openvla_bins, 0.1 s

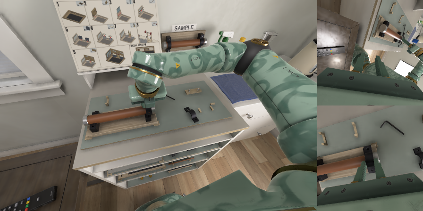R -43 -6 454, -8 35 93, 97 -17 15, 23. L -416 85 270, 58 35 73, 74 -61 -29, 30. Base. Head -20 49. Camera 444, 0 -65 -76

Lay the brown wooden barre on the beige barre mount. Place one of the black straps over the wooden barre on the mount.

127 131 130 128 128 128 0 128 128 128 128 128 128 70 128 128 128 128 128
